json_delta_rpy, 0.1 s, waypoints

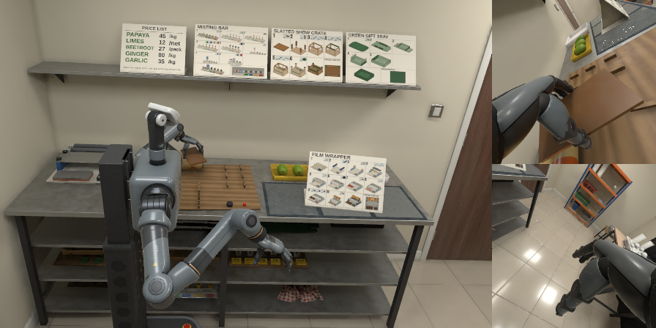R 489 -303 201, 0 0 -100, 100 -1 0, 96, tips 16 -10 123, 29 103 124, 6 104 125, -18 104 121. L 141 714 154, 9 3 -100, -92 -37 -9, 92, tips 17 6 123, 29 -102 124, 6 -103 125, -18 -103 121. Base. Camera 281 -1417 1131, 8 90 -43, 100 -6 6

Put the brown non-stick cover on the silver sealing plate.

{"right": {"position": {"x": -0.3, "y": 0.6, "z": 0.0}, "grip": 0.99, "thumb": {"thumb_x": 0.1, "thumb_y": -0.1, "thumb_z": 0.3}, "index": {"index_x": -0.1, "index_y": -0.2, "index_z": 0.4}, "middle": {"middle_x": 0.0, "middle_y": -0.5, "middle_z": -0.1}, "ring": {"ring_x": 0.2, "ring_y": -0.5, "ring_z": 0.9}}, "left": {"position": {"x": -47.7, "y": -20.6, "z": 0.5}, "rotation": {"roll": 0.3, "pitch": -0.8, "yaw": -12.9}, "grip": 0.81, "thumb": {"thumb_x": 2.9, "thumb_y": -40.2, "thumb_z": -0.1}, "index": {"index_x": -2.1, "index_y": 24.7, "index_z": 2.2}, "middle": {"middle_x": 0.0, "middle_y": 11.5, "middle_z": 0.1}, "ring": {"ring_x": 0.0, "ring_y": 5.2, "ring_z": 1.0}}, "base": {"forward": -0.1, "left": 0.0, "turn_left": 0.0}}
